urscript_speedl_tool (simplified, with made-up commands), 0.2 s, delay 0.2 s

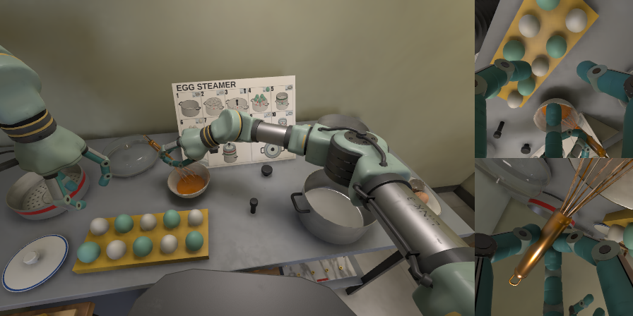R -213 433 447, -86 50 4, -3 3 -100, 9, tips 0 -23 147, 5 4 144, -8 4 144. L -318 351 264, 1 100 -1, -96 1 29, 51, tips 0 34 146, 29 -16 146, -29 -17 146. Base. Head 4 44. Camera 566, 0 70 71, 100 0 0

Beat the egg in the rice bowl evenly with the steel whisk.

right: speedl(in_tool([0.046, -0.105, -0.086, 0.00, 0.00, 0.00]), a=5)
right: rq_move(255)
right: set_thumb([0.000, 0.000, 0.000])
right: set_index([0.000, 0.000, 0.000])
right: set_middle([0.000, 0.000, 0.000])
left: speedl(in_tool([0.001, -0.014, -0.006, -0.02, 0.00, 0.00]), a=5)
left: rq_move(163)
left: set_thumb([0.000, 0.000, 0.000])
left: set_index([0.000, 0.000, 0.000])
left: set_middle([0.000, 0.000, 0.000])
set_base([0.000, 0.000, 0.00])
set_head([0.00, 0.00])
